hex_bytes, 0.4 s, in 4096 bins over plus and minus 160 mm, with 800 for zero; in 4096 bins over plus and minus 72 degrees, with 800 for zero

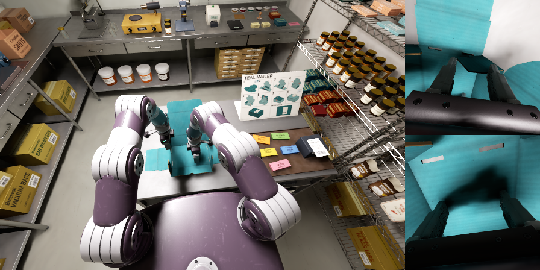R -41 881 457, 0 100 0, 14 0 -99, 89. L -197 804 486, -1 100 3, -13 -3 99, 54. Base. Head -8 56. Camera 895, 0 83 56, 100 0 0

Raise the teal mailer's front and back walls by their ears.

8018087FB8008008000B87EF6DE8757FC7FA7F7C45800800800800800
